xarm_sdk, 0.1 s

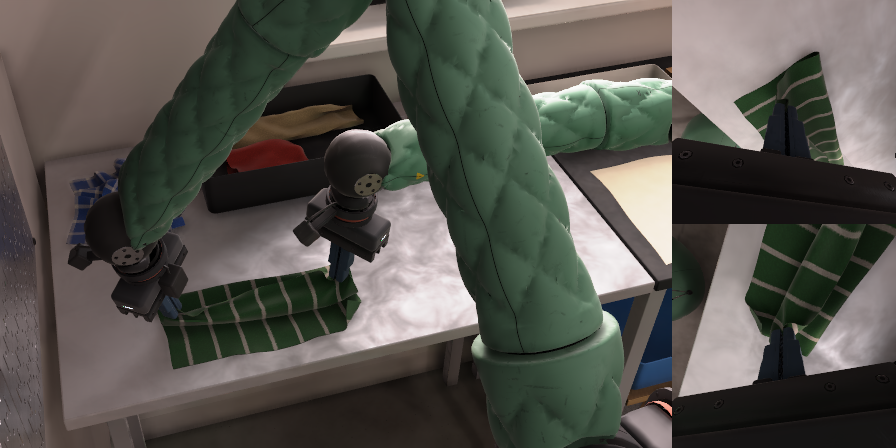R 535 435 71, 8 11 -99, 60 79 13, 2. L 484 676 71, 27 -14 -95, 85 -43 30, 2. Camera -356 519 943, 75 -7 -66, -9 -100 0
right.set_servo_cartesian([535.4, 434.7, 70.7, 172.3, -0.1, 143.1])
right.set_gripper_position(14)
left.set_servo_cartesian([483.5, 676.1, 70.7, 162.3, 0.2, 63.4])
left.set_gripper_position(15)

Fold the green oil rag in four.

right.set_servo_cartesian([555.6, 434.5, 88.6, 173.1, -0.2, 136.6])
right.set_gripper_position(17)
left.set_servo_cartesian([504.2, 678.8, 89.6, 165.8, 0.4, 69.0])
left.set_gripper_position(13)
